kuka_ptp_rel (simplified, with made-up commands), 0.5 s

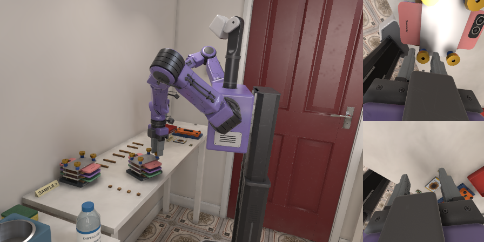R joints 160 41 20 127 -35 -69 26, 402 -240 167, 0 0 -100, 61 -79 0, 60. L joints 136 27 46 131 -50 -62 145, 348 97 104, 0 0 -100, 75 -66 0, 34. Torso joints 735. Base. Camera 123 1192 566, 11 -96 -27, -99 -13 6

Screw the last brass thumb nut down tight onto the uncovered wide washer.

R: PTP_REL {A1 0.24, A2 0.09, A3 -0.09, A4 0.17, A5 0.00, A6 -0.04, A7 0.05}
L: PTP_REL {A1 -8.05, A2 6.15, A3 7.01, A4 0.13, A5 -3.82, A6 -9.16, A7 -37.83}
L: GRIP(14.6)
